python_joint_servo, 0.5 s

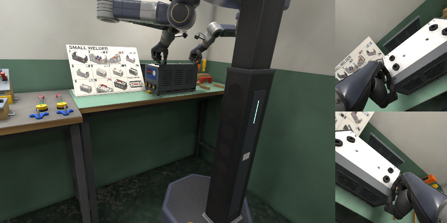R joints 50 90 -96 138 47 -85 90, 371 -135 1000, 3 0 -100, 100 1 3, 8, tips 18 30 107, 18 63 109, 6 43 69, -10 41 62, -21 39 56. L joints 44 92 -96 137 48 -88 97, 369 123 1000, 3 0 -100, -100 -2 -3, 8, tips 18 -30 107, 18 -63 108, 6 -43 70, -10 -41 62, -22 -40 56. Torso joints 601. Base. Camera -550 689 1104, 78 -53 -34, -55 -83 5
right.servo_j([0.873, 1.562, -1.667, 2.405, 0.814, -1.492, 1.569])
right.gripper.move(0.008)
right.move_thumb(0.018, 0.030, 0.107)
right.move_index(0.018, 0.063, 0.109)
right.move_middle(0.006, 0.043, 0.069)
right.move_ring(-0.010, 0.041, 0.062)
right.move_little(-0.021, 0.039, 0.056)
left.servo_j([0.764, 1.611, -1.684, 2.393, 0.837, -1.536, 1.697])
left.gripper.move(0.008)
left.move_thumb(0.018, -0.030, 0.107)
left.move_index(0.018, -0.063, 0.108)
left.move_middle(0.006, -0.043, 0.070)
left.move_ring(-0.010, -0.041, 0.062)
left.move_little(-0.022, -0.040, 0.056)
torso.move(0.601)
base.move(0.000, 0.000, 0.000)

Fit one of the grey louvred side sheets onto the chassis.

right.servo_j([0.853, 1.551, -1.701, 2.400, 0.769, -1.507, 1.613])
right.gripper.move(0.000)
right.move_thumb(0.017, 0.032, 0.104)
right.move_index(0.019, 0.058, 0.107)
left.servo_j([0.784, 1.602, -1.720, 2.382, 0.785, -1.495, 1.666])
left.gripper.move(0.000)
left.move_thumb(0.018, -0.034, 0.104)
left.move_index(0.018, -0.060, 0.107)
left.move_middle(0.006, -0.043, 0.069)
left.move_ring(-0.010, -0.041, 0.061)
left.move_little(-0.021, -0.040, 0.055)
